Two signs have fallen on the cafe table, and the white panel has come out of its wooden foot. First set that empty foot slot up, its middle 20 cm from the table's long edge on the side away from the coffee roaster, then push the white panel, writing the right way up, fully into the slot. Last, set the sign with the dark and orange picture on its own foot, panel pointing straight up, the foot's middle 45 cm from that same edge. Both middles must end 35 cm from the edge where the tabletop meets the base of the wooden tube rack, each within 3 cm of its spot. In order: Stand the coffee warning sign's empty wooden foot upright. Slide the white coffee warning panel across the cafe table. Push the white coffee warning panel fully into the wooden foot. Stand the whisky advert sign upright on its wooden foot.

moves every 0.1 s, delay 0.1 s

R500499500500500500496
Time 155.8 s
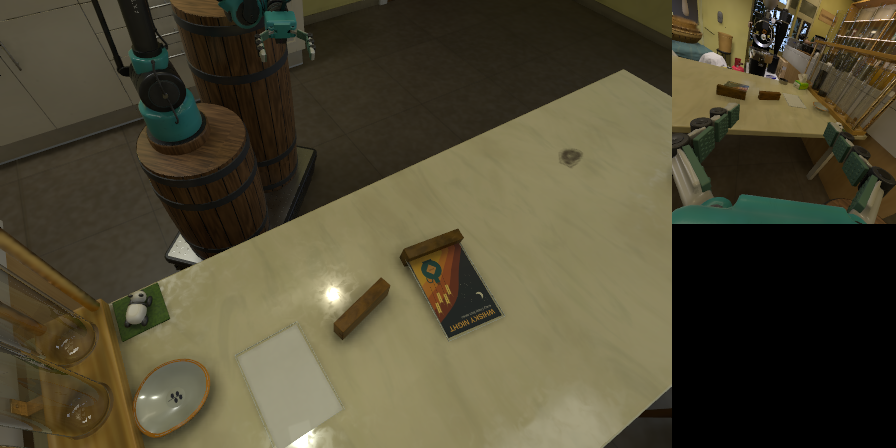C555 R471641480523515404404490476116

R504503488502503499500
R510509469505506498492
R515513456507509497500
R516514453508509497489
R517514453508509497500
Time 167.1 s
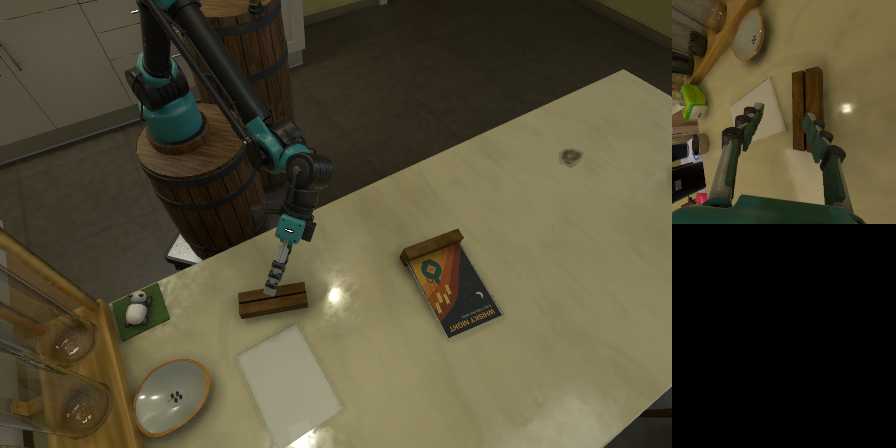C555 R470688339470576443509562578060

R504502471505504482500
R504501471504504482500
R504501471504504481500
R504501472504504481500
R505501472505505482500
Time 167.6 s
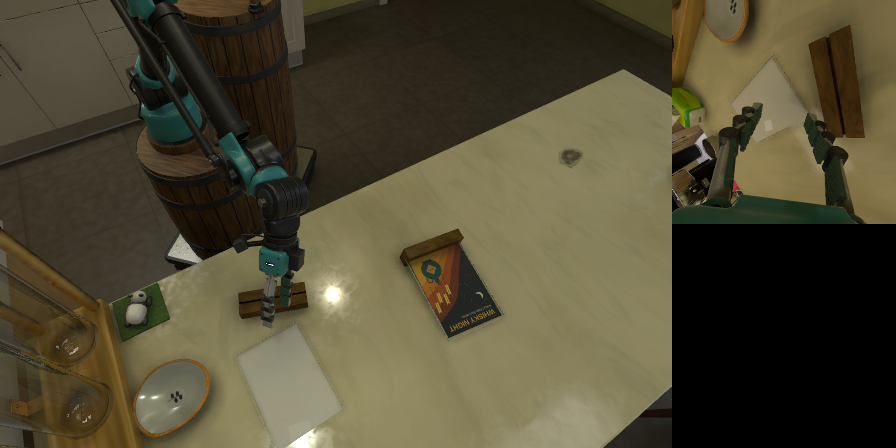C555 R472690323493588453534547582064

R505501472505505482503
R505501471504504482500
R504501471504504482504
R504501471505505481500
R504500471505505481500
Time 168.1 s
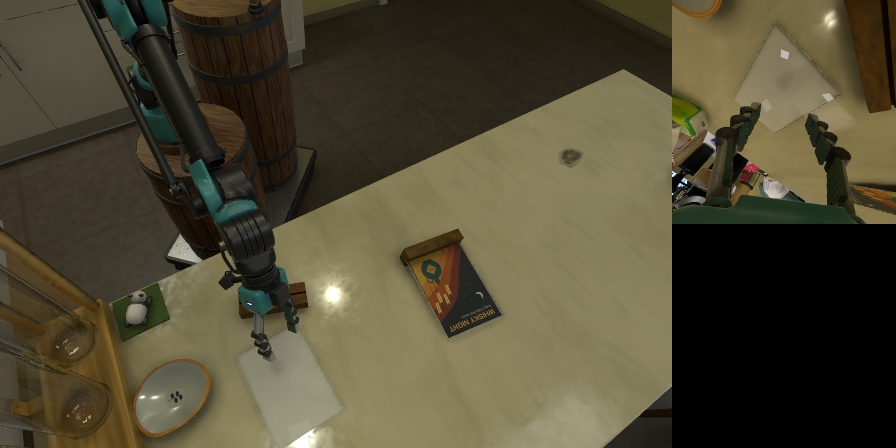C555 R475691307518590461553525581068

R505500471504504482500
R505504472504504483500
R503520479503503486500
R501533487502502491500
R500525495500501495500
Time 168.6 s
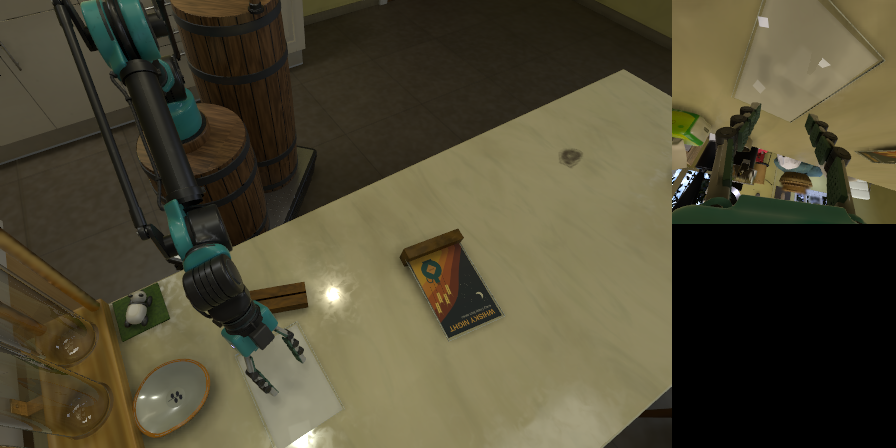C555 R478697294540585466563502578068

hold
R499498502500500500500
hold
R500500501
R500510502
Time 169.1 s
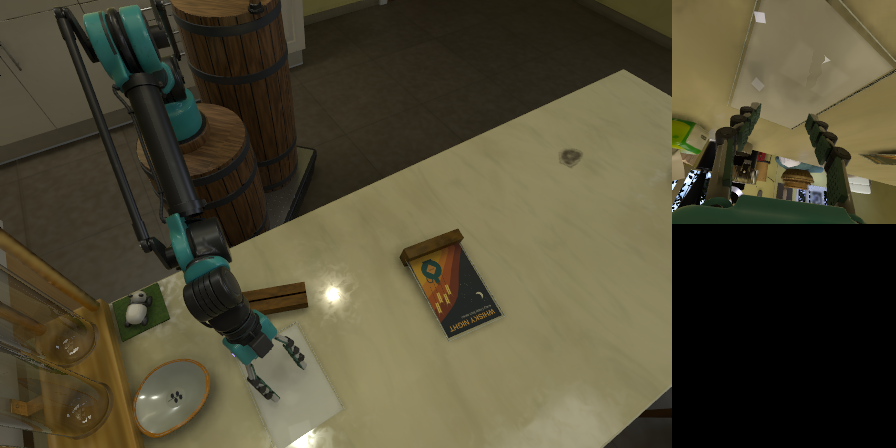C555 R478702293542584466563500577068

R499519502
R499519502
R501512502500501500500
R512504505500504500500
R525503508501508500500
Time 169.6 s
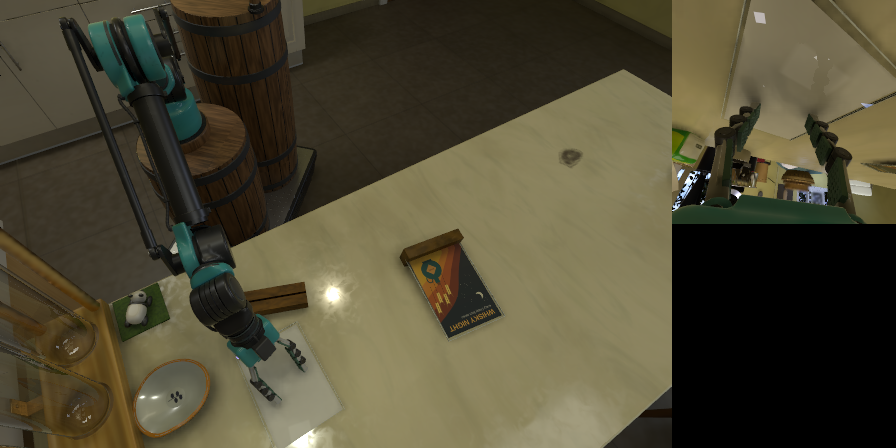C555 R478709293542584465564500577070

R539503512501512500500
R546503515501515500500
R550503516500516500500
R550503516500515499500
R550503518501515499500
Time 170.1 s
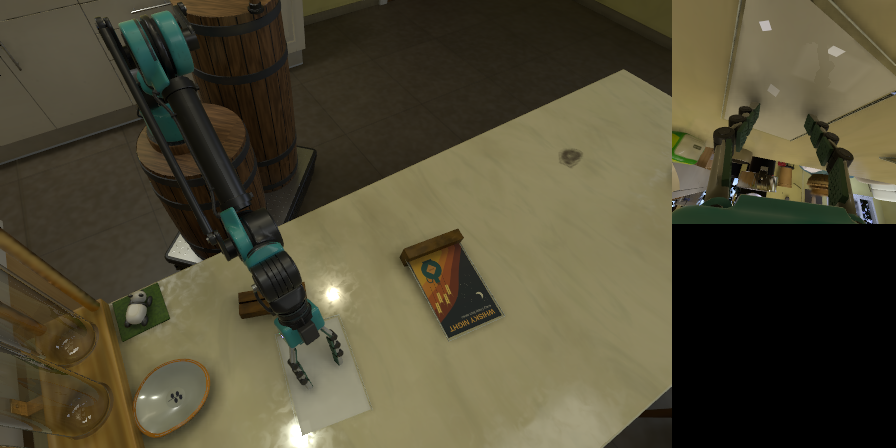C555 R499709300531584455581501559071

R548503521501515499500
R540503530500513499500
R530503539500510498500
R518502547501507498500
R508503551502504499500
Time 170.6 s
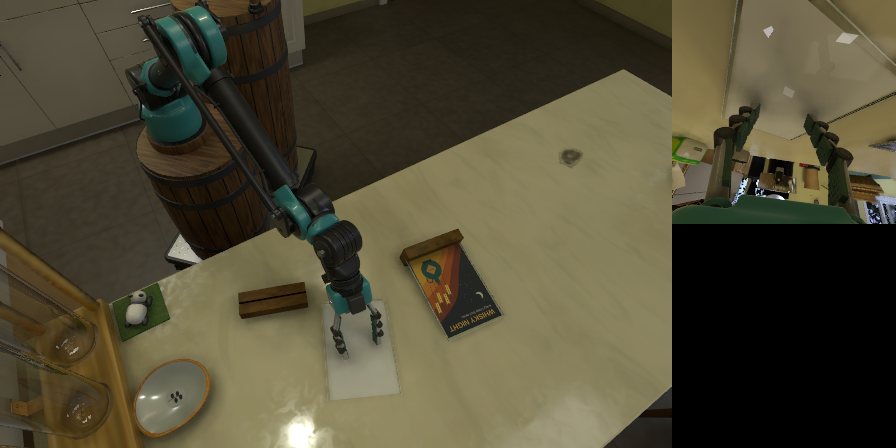C555 R518709315521583449592501539070

R501503553502502500500
R497503553502502500496
R496503552502502499509
R495503552
R495503553502501500500
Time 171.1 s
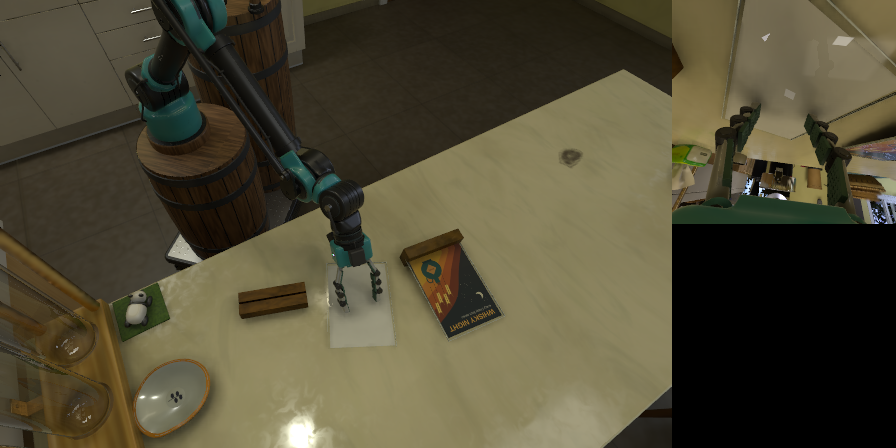C555 R518709341519583448594501535068

R496503552
R499503550502502500500
R501502550
R502502549502502500500
R503502548502502500500
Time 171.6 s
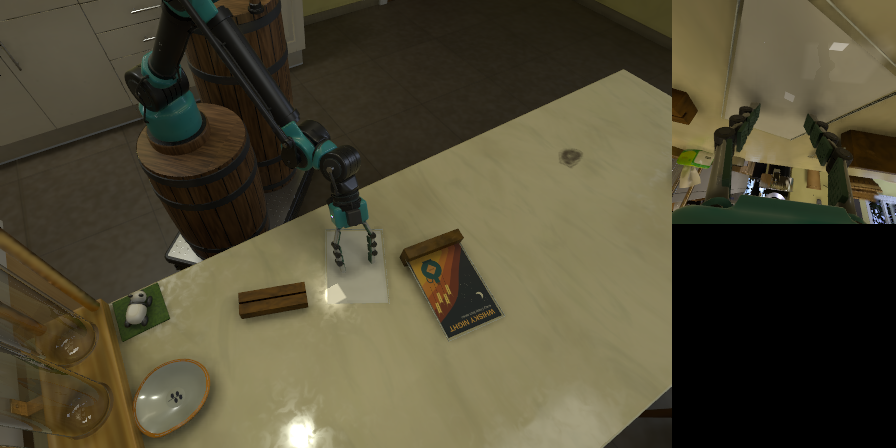C555 R517709367518583448594501533070

R503502548502502500500
R504502548502502499500
R504502548501502499500
R504502547501502500500
R504502547502502500500
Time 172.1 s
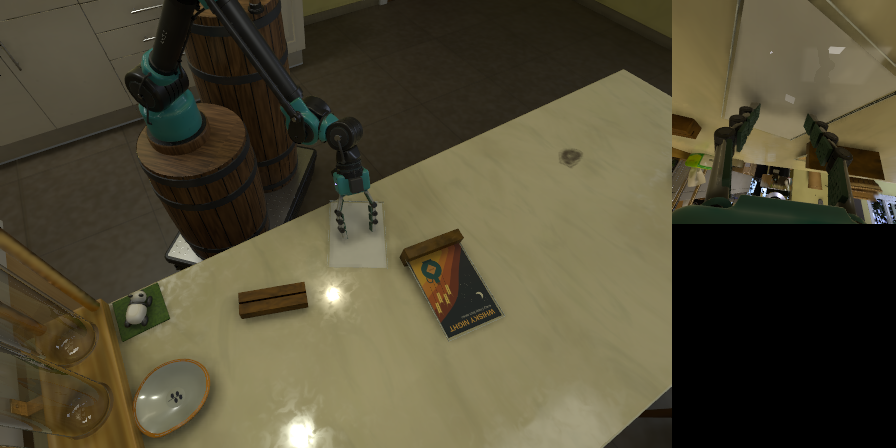C555 R519709392516583447595501530070

R503502548502502499500
R503502548502502499500
R504502544502502500500
R502502528
R501502512
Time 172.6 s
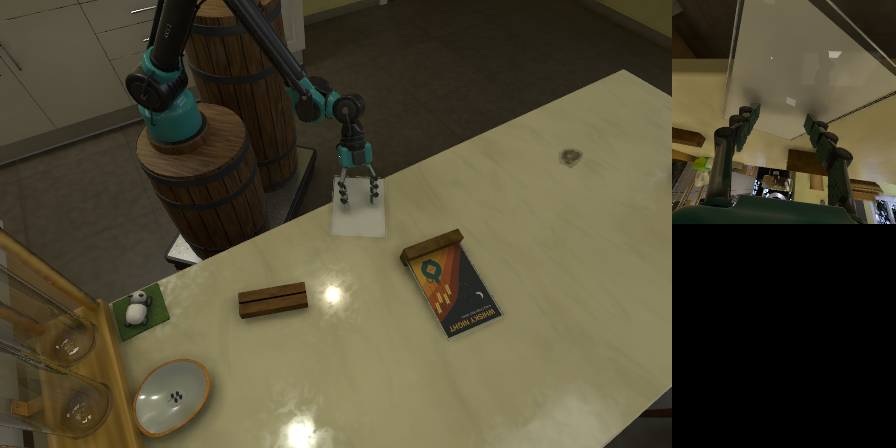C555 R521709415514584447596501527070

hold
hold
R500487509499499502497
R500475516497498505504
R499479517493496510507
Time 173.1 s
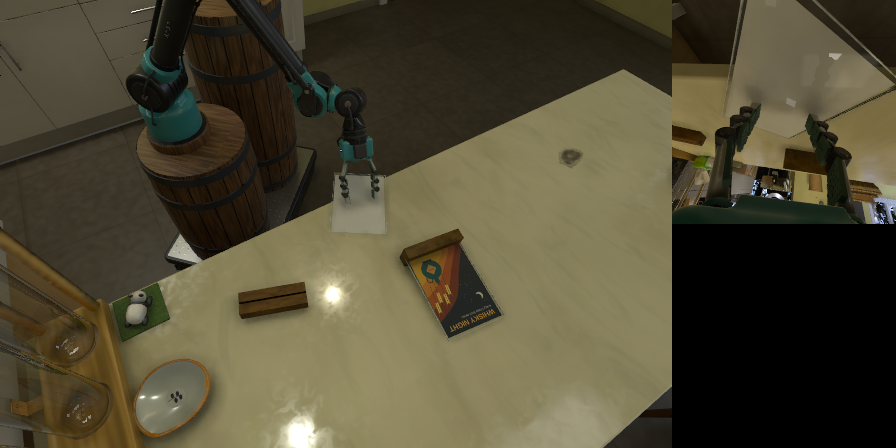C555 R521706418512583446596504528069

R499491517491495513505
R500498517490494514500
R500499516490495514507
R500498516490495514500
R500498517490495514504
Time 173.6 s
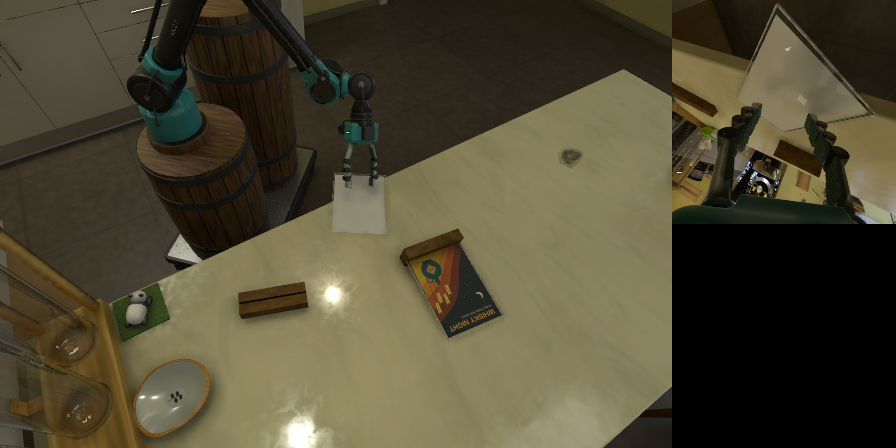C555 R521703427500575434589531534065

R499499517490494514500
R499499516491495514497
R500498516491495515500
R500498516490495515500
R500499516490495514500
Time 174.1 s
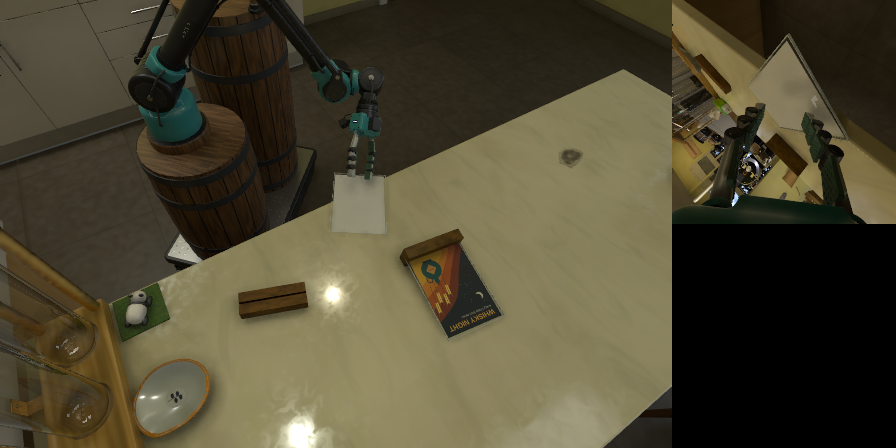C555 R521702435489560421573559535057

R500499516491495514496
R500499517491495514500
R500498517490494514497
R500498516490494514500
R500499516490495514500
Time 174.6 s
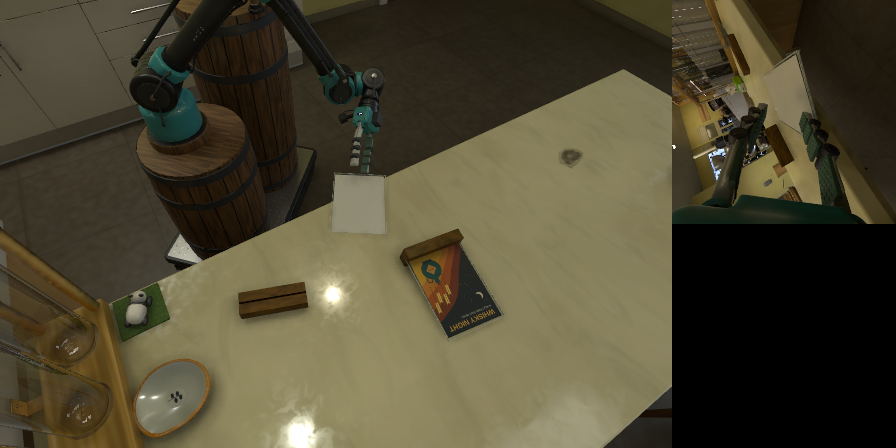C555 R521702444485541410551581529051

R500499516490495514500
R500500515490495514494
R500505511490495514500
R500511507491495514495
R500515503491495514500
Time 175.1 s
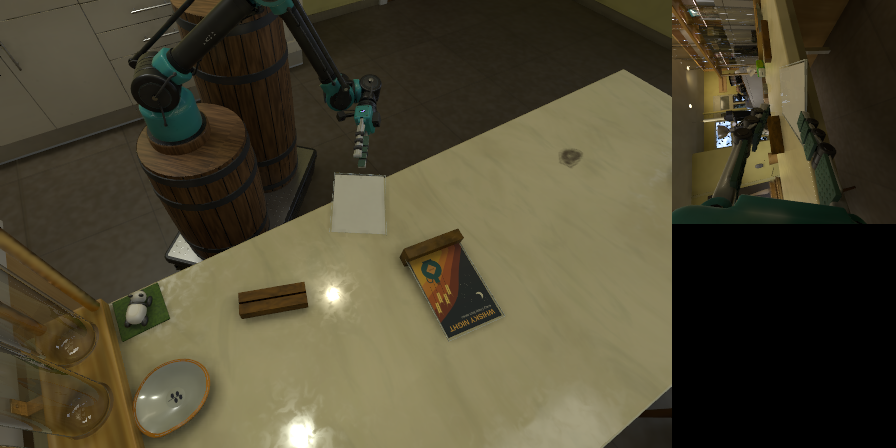C555 R521704451487520403526595516043

R500517501490495514495
R500519501490494514500
R500518501491495513500
R499510500495497508500
R499503500
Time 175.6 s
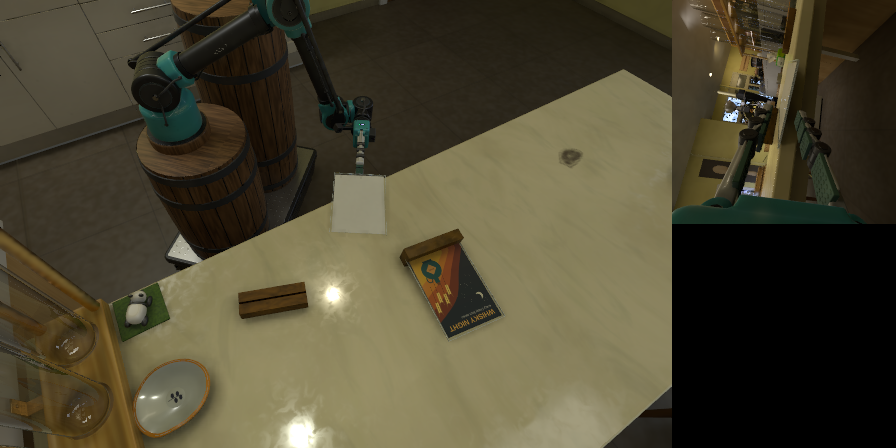C555 R522714452494501400500600501036

R499499500500500500500
hold
R499499498500500500494
R498500486
R498500474500500499486
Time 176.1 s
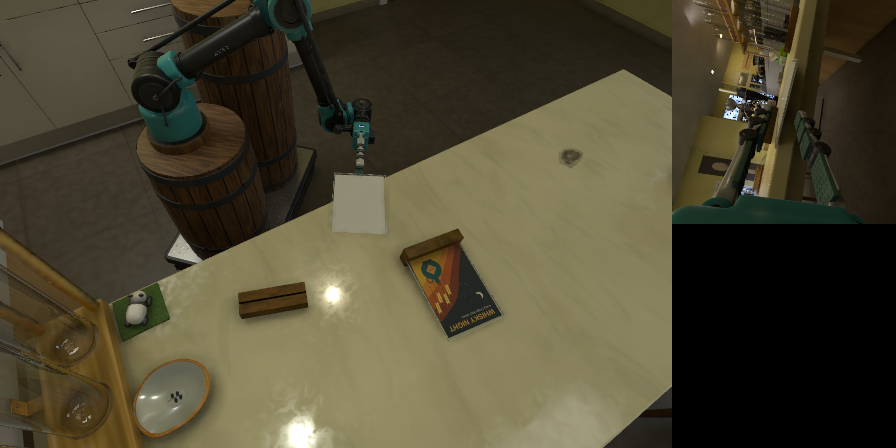C555 R521714451495500400499600500036

R498500470
R498499474
R498499484
hold
hold
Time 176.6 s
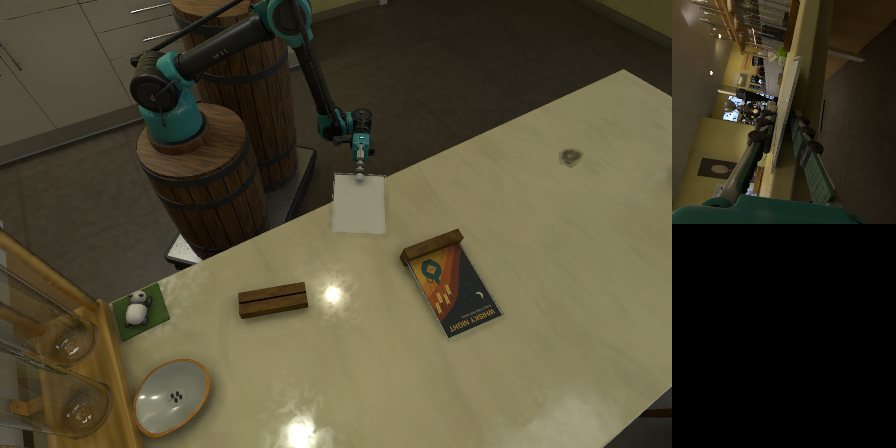C555 R521715438494500400500600500022

R499498501500500500478
hold
hold
hold
hold
hold
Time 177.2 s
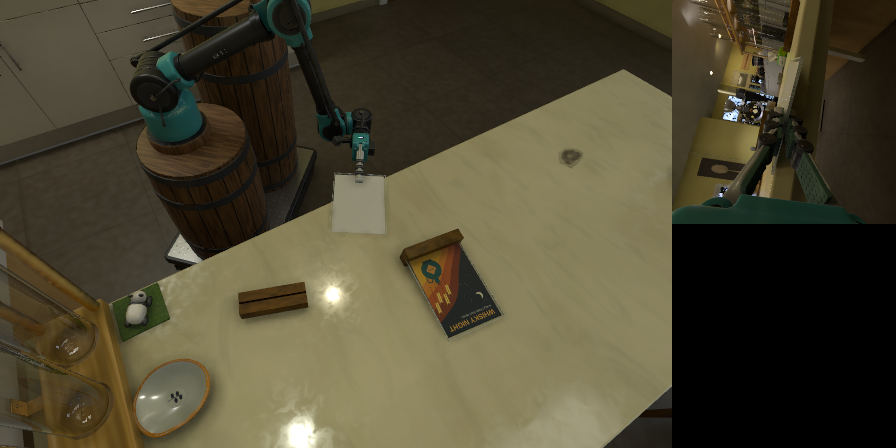C555 R521714438494500400500600500003

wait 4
R500500501
hold
hold
R499478499
R497457497502499500500
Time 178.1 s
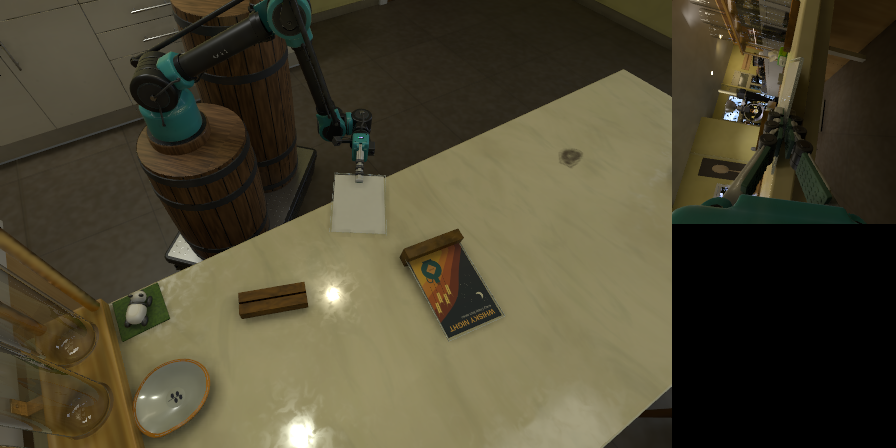C555 R521714438494500400500600500003

R489450489506498500500
R482454481509497501500
R477459476511497501500
R476461475512497501500
R474463473513496501500
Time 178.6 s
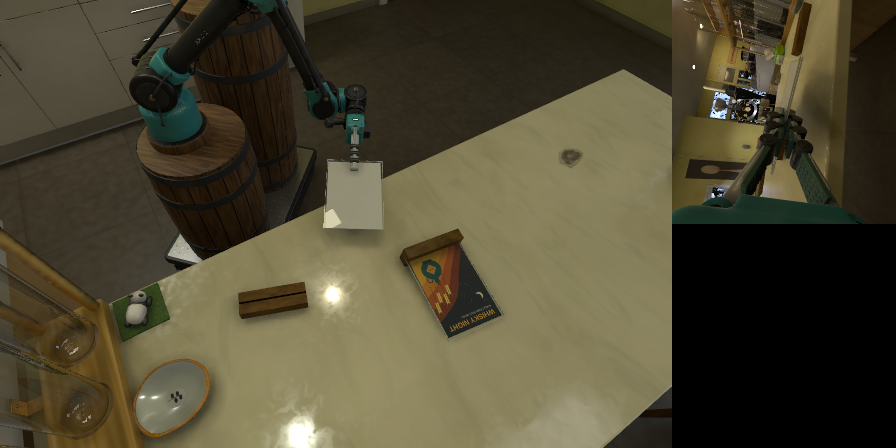C555 R515692431497514401499599514003

R473465471513496500500
R472468470512496500500
R471471468512496501500
R469474467512496501500
R468476466512497501500
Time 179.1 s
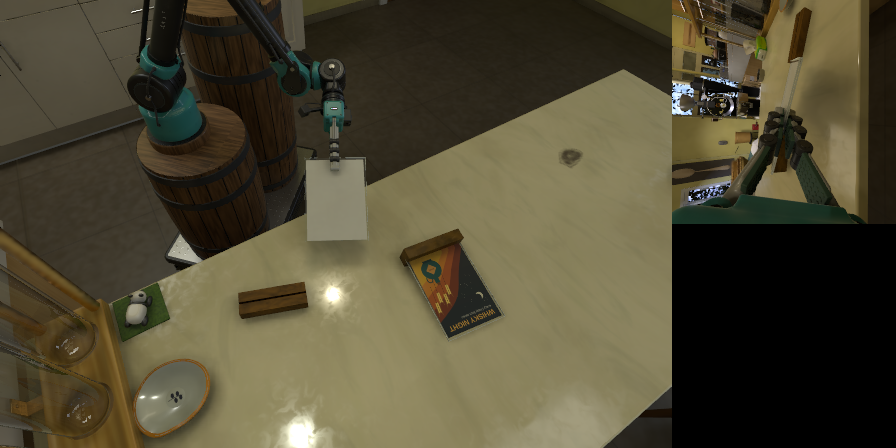C555 R500675415503539408495592539003

R467479465512497501500
R467482464511497501500
R466483464511497500500
R466483464511497500500
R466484463511497501500
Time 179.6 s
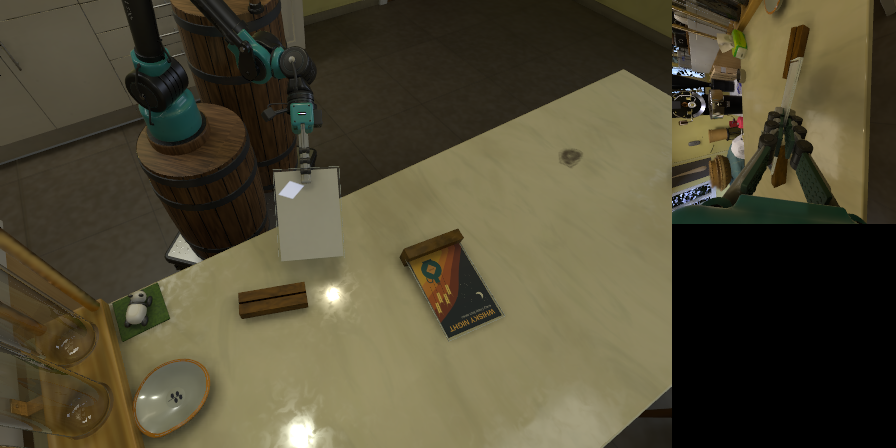C555 R483665396508561421491579560003

R467484463511497501500
R467484463511497501500
R467485464510497501500
R470493468509498501500
R475503474508498501500
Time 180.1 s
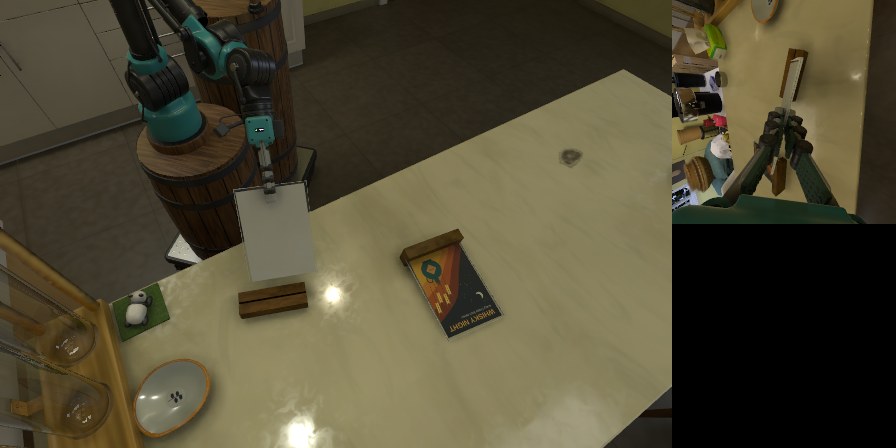C555 R466658376512577438486563576003

R486514485504499501500
R495520495
R499515501
hold
hold
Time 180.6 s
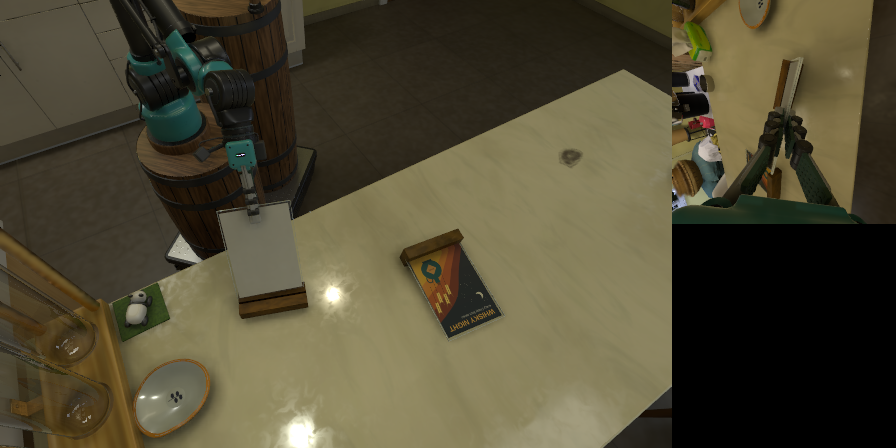C555 R459664368512582443484558580003

hold
R501502499
R503505498500501500500
R503504497
R502501496
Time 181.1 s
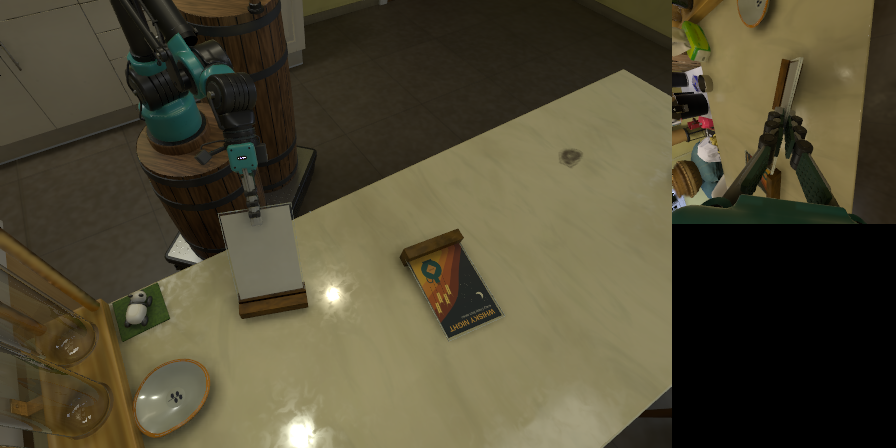C555 R460666367511582444484557580003

R500500496
hold
R500498500502500500500
R500497499504500501500
R501494492509500502500
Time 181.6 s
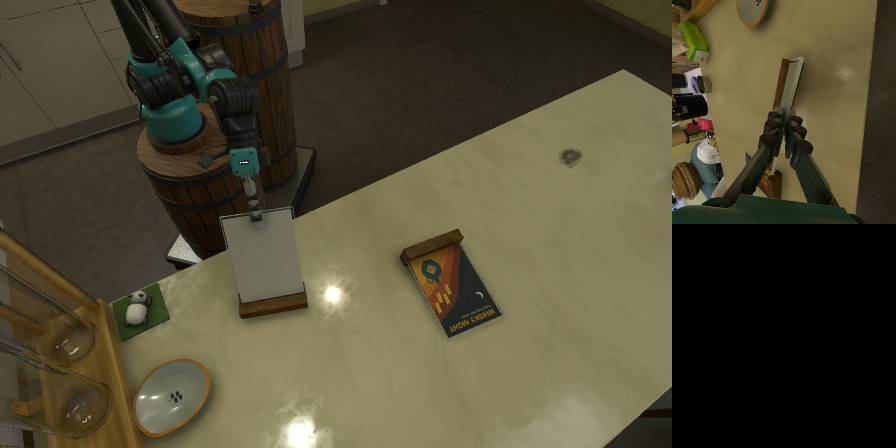C555 R460667366511583445484556581003

R502490484513500502500
R503488479516500503500
R504490478516500503500
R504492477515500503500
R504493476515500503500
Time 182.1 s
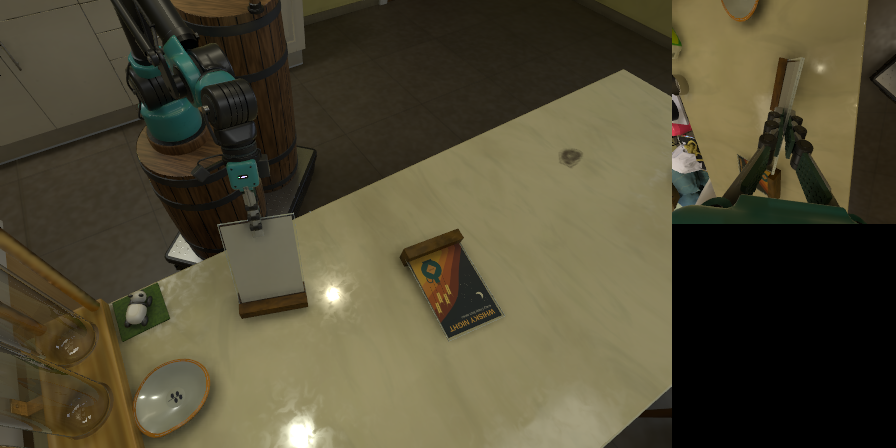C555 R462662357507593465482536592003

R504495475516500503500
R505496474515500503500
R505498474515501503500
R504498475514501503500
R502498484508500501500
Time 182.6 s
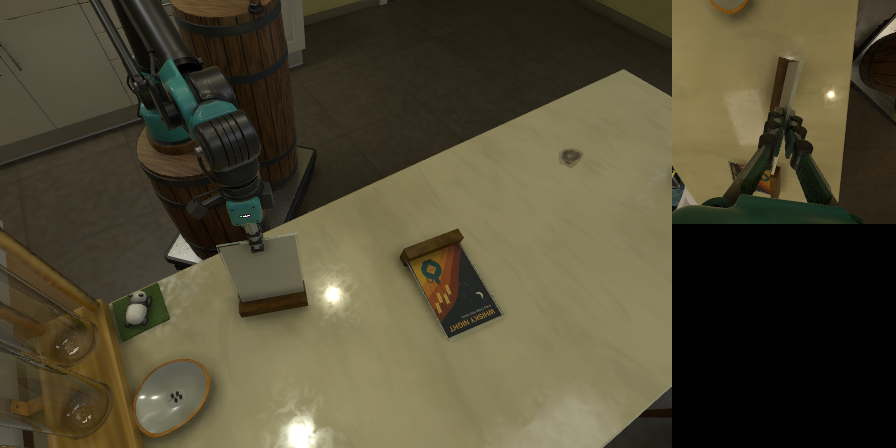C555 R465660344501600493481508598003

hold
R499498502499500500500
hold
R500498501500500500500
hold
